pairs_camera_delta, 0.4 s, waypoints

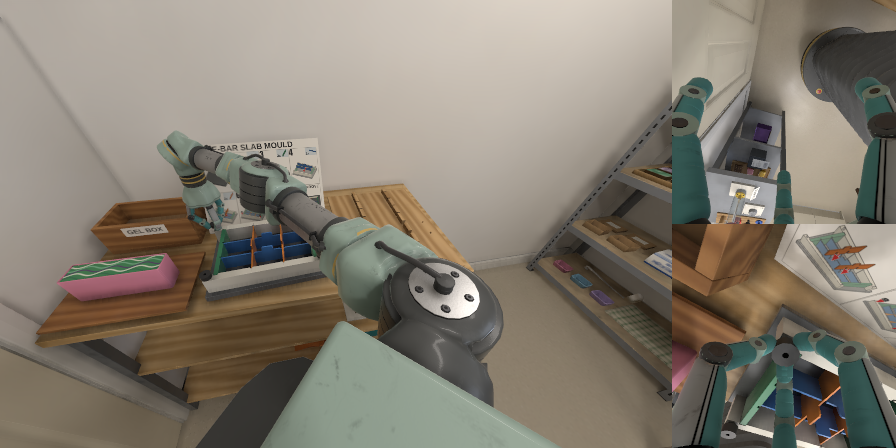R -383 1 705, -1 76 65, 97 -15 19, 21, tips 0 -17 146, 17 9 146, -15 10 145. L -405 317 17, 0 76 65, 52 -55 65, 142, tips 0 82 147, 71 -41 147, -71 -41 147. Base. Head -59 40. Camera 552, 0 -76 -65

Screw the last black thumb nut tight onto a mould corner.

R: position x=+0 y=+2 z=+4 rotation rx=+0.0 ry=+34.9 rz=+29.7 grip=-14 thumb thumb_x=+0 thumb_y=+11 thumb_z=-5 index index_x=-16 index_y=-8 index_z=-8 middle middle_x=+13 middle_y=-7 middle_z=-6 | L: position x=+0 y=+0 z=+0 rotation rx=+0.0 ry=+0.0 rz=+0.0 | base forward=+0 left=+0 turn_left=+0.0
